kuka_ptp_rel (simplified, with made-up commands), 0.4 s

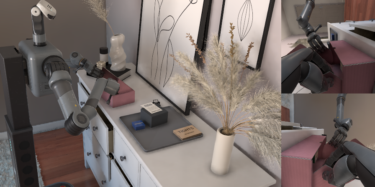R joints -7 57 -15 143 75 -34 -85, 497 -95 1084, 77 34 -54, -29 94 18, 0, tips 16 37 122, 24 52 124, 6 53 123, -13 57 120. L joints -10 52 -9 121 -76 40 58, 498 126 1080, 78 -32 -54, 27 95 -18, 0, tips 16 -37 122, 24 -51 125, 6 -53 123, -14 -61 120. Torso joints 774. Base. Camera -302 -1630 1922, 48 75 -45, 85 -53 3

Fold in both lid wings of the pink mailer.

R: PTP_REL {A1 -0.57, A2 -0.08, A3 -0.12, A4 0.13, A5 -0.74, A6 0.49, A7 -0.62}
R: SET_thumb({thumb_x -0.4, thumb_y -4.2, thumb_z 1.6})
R: SET_index({index_x 1.0, index_y 5.4, index_z 2.3})
L: PTP_REL {A1 -0.50, A2 -0.18, A3 -0.03, A4 0.19, A5 -0.20, A6 -0.33, A7 -0.90}
L: SET_thumb({thumb_x 1.4, thumb_y 0.1, thumb_z -0.1})
